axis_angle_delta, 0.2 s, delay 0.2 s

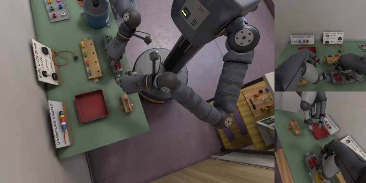R 500 -28 65, 7 7 -100, 95 31 9, 0, tips 18 37 107, 19 53 108, 7 43 68, -10 41 60, -21 40 55. L 526 62 133, -7 -64 -77, -99 11 0, 16, tips 15 -26 124, 15 -69 126, 6 -44 74, -10 -40 66, -21 -39 59. Base. Camera 708 272 812, -28 -16 -95, -82 55 15

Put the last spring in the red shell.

right position: 0.4 -0.1 -1.1; rotation: -0.73 -0.65 0.20 1.8; gripper: 0.0; thumb: 0.0 0.3 -0.2; index: 0.1 -0.3 -0.2; middle: 0.0 0.0 0.0; ring: 0.0 0.0 0.0; little: 0.0 -0.1 0.0
left position: 0.0 0.0 0.0; gripper: 1.6; thumb: 0.0 0.0 0.0; index: 0.0 0.0 0.0; middle: 0.0 0.0 -0.1; ring: 0.0 0.0 0.0; little: 0.0 0.0 0.0
base: 0.0 0.0 0.0
